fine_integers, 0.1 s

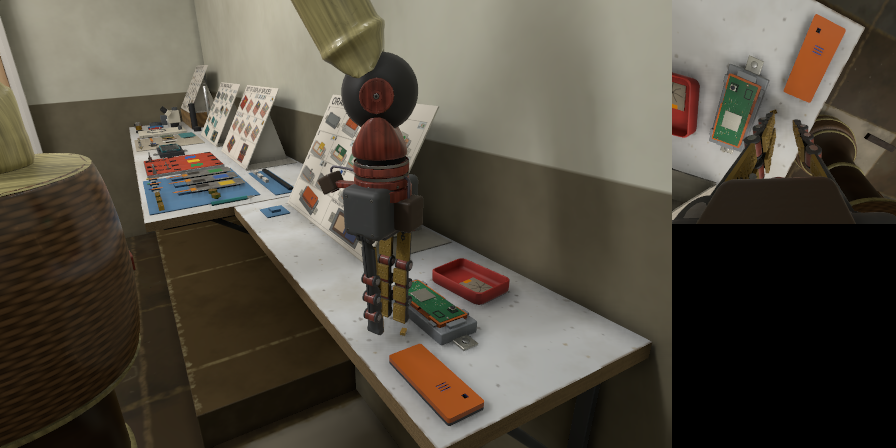R 420 -421 797, 0 0 -100, -97 -23 0, 28. Base. Camera 90 -770 1112, 55 75 -36, 79 -61 -6
41964,-42058,79690,-24611,19470,-44,2826,0,0,0

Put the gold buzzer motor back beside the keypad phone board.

42453,-42432,79677,-26014,17594,-140,2828,0,4,1
